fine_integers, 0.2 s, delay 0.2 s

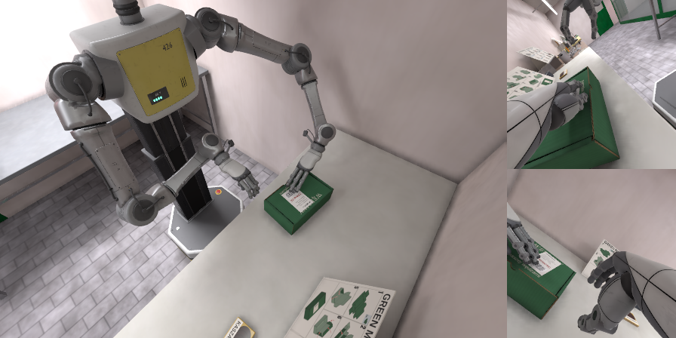R 444 27 966, 42 -2 -91, 91 -4 42, 59, tips 12 13 134, 25 89 135, 6 89 135, -12 89 132. L 534 282 861, 1 -12 -99, -5 99 -12, 40, tips 30 -104 101, 29 -155 104, 5 -165 110, -19 -156 105. Base. Camera 827 -332 1723, -45 46 -77, 75 66 -5
44448,2727,96586,20155,19346,4235,5929,1242,1306,13413,2469,8853,13522,627,8857,13546,-1164,8915,13164,53410,28163,86086,-737,31319,-1946,3971,3036,-10430,10136,2879,-15514,10436,492,-16529,11035,-1925,-15633,10518,0,0,0

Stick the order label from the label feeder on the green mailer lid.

44564,2696,96530,20159,19348,4230,5944,1219,1294,13411,2468,8872,13523,625,8866,13543,-1161,8934,13165,53417,28728,84215,-741,31349,-1951,4035,3077,-10384,10169,2873,-15517,10431,459,-16569,11069,-1919,-15607,10596,2,9,5
